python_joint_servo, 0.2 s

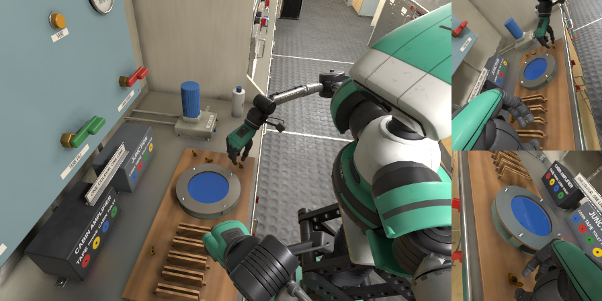R joints 5 73 -11 133 70 -56 -1, 387 -207 37, 0 0 -100, 71 71 0, 9, tips 15 29 124, 16 64 125, 6 43 74, -10 40 66, -21 39 59. L joints 83 93 -58 127 119 -71 -28, 364 254 220, 0 0 -100, -46 89 0, 25, tips 15 -27 124, 23 -67 126, 6 -68 125, -10 -40 66, -22 -39 59. Torso joints 257. Base. Camera 366 493 722, 8 -73 -68, -99 -14 4
right.servo_j([0.095, 1.275, -0.193, 2.321, 1.228, -0.982, -0.023])
right.gripper.move(0.009)
right.move_thumb(0.015, 0.029, 0.124)
right.move_index(0.016, 0.064, 0.125)
right.move_middle(0.006, 0.043, 0.074)
right.move_ring(-0.010, 0.040, 0.066)
right.move_little(-0.021, 0.039, 0.059)
left.servo_j([1.450, 1.624, -1.020, 2.215, 2.069, -1.241, -0.480])
left.gripper.move(0.025)
left.move_thumb(0.015, -0.027, 0.124)
left.move_index(0.023, -0.067, 0.126)
left.move_middle(0.006, -0.068, 0.125)
left.move_ring(-0.010, -0.040, 0.066)
left.move_little(-0.022, -0.039, 0.059)
torso.move(0.257)
base.move(0.000, 0.000, 0.000)

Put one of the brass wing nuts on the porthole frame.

right.servo_j([0.078, 1.269, -0.204, 2.312, 1.209, -0.962, -0.032])
right.move_index(0.015, 0.064, 0.125)
left.move_index(0.024, -0.067, 0.125)
left.move_ring(-0.010, -0.041, 0.065)
left.move_little(-0.021, -0.039, 0.059)
